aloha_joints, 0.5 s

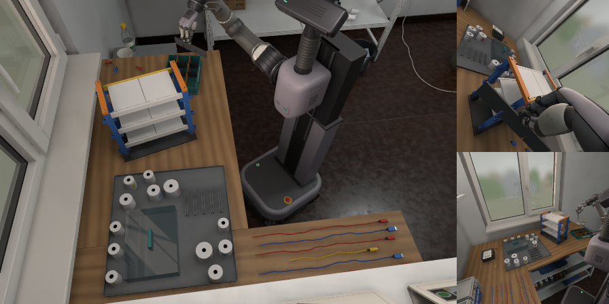R joints 142 99 96 107 -74 -101 -2, 327 -380 372, 13 6 -99, 94 30 14, 0, tips 12 36 104, 20 45 105, 6 45 104, -8 36 47. Torso joints 704. Base. Camera 798 603 1207, -30 -45 -84, -83 56 0
[2.473, 1.728, 1.669, 1.860, -1.289, -1.768, -0.027, 0.00, 0.012, 0.036, 0.104, 0.020, 0.045, 0.105, 0.006, 0.045, 0.104, -0.008, 0.036, 0.047, 0.704, 0.000, 0.000, 0.000]

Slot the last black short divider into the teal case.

[2.411, 1.827, 1.509, 1.454, -1.225, -1.776, -0.746, 0.00, 0.018, 0.070, 0.082, 0.015, 0.026, 0.095, 0.003, 0.027, 0.092, -0.008, 0.036, 0.047, 0.704, 0.000, 0.000, 0.000]
